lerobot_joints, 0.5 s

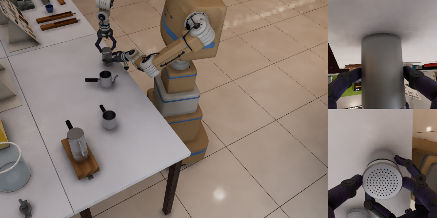R joints 95 11 -110 79 -71 7 -32, 430 -150 871, 0 0 -100, -98 -19 0, 53, tips 0 -35 146, 0 34 146. L joints 53 -2 -111 72 17 -34 -20, 426 -146 812, 60 -65 -47, 73 68 0, 52, tips 0 35 146, 0 -34 146. Torso joints 516. Base. Camera 540 1326 1965, -22 -63 -74, -96 25 7
{"right_j1.pos": 94.5, "right_j2.pos": 10.6, "right_j3.pos": -110.3, "right_j4.pos": 78.5, "right_j5.pos": -71.2, "right_j6.pos": 7.0, "right_j7.pos": -32.2, "right_grip.pos": 42, "right_thumb_x.pos": 0.0, "right_thumb_y.pos": -35.1, "right_thumb_z.pos": 146.1, "right_index_x.pos": 0.0, "right_index_y.pos": 34.4, "right_index_z.pos": 146.2, "left_j1.pos": 52.5, "left_j2.pos": -1.8, "left_j3.pos": -111.4, "left_j4.pos": 71.9, "left_j5.pos": 16.8, "left_j6.pos": -34.3, "left_j7.pos": -20.1, "left_grip.pos": 41, "left_thumb_x.pos": 0.0, "left_thumb_y.pos": 34.9, "left_thumb_z.pos": 145.6, "left_index_x.pos": 0.0, "left_index_y.pos": -34.0, "left_index_z.pos": 146.2, "t1.pos": 516.2, "forward.pos": 0.0, "left.pos": 0.0, "turn_left.pos": 0.0}

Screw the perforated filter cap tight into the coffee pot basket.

{"right_j1.pos": 94.6, "right_j2.pos": 10.4, "right_j3.pos": -111.1, "right_j4.pos": 78.5, "right_j5.pos": -70.6, "right_j6.pos": 7.2, "right_j7.pos": 34.7, "right_grip.pos": 30, "right_thumb_x.pos": 0.0, "right_thumb_y.pos": -17.1, "right_thumb_z.pos": 142.2, "right_index_x.pos": 0.0, "right_index_y.pos": 8.9, "right_index_z.pos": 139.9, "left_j1.pos": 52.4, "left_j2.pos": -1.8, "left_j3.pos": -111.5, "left_j4.pos": 71.8, "left_j5.pos": 16.9, "left_j6.pos": -34.2, "left_j7.pos": -20.0, "left_grip.pos": 30, "left_thumb_x.pos": 0.0, "left_thumb_y.pos": 7.2, "left_thumb_z.pos": 137.3, "left_index_x.pos": 0.0, "left_index_y.pos": 7.7, "left_index_z.pos": 129.5, "t1.pos": 516.8, "forward.pos": 0.0, "left.pos": 0.0, "turn_left.pos": 0.0}
